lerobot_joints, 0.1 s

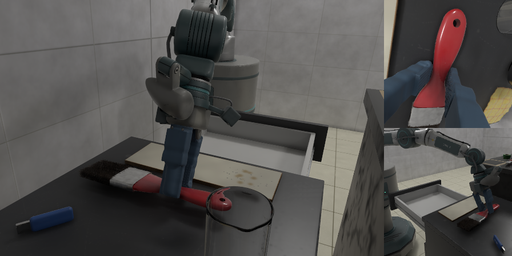R joints -29 79 28 -8 50 111, 809 404 33, 40 9 -91, 89 20 41, 27. Torso joints 18. Camera 1120 662 293, -76 -54 -36, -59 81 3
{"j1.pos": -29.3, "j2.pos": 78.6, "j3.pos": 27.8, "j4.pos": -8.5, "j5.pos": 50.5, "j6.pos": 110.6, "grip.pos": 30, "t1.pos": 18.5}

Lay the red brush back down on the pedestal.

{"j1.pos": -29.2, "j2.pos": 80.6, "j3.pos": 25.0, "j4.pos": -8.5, "j5.pos": 51.0, "j6.pos": 110.5, "grip.pos": 13, "t1.pos": 18.7}
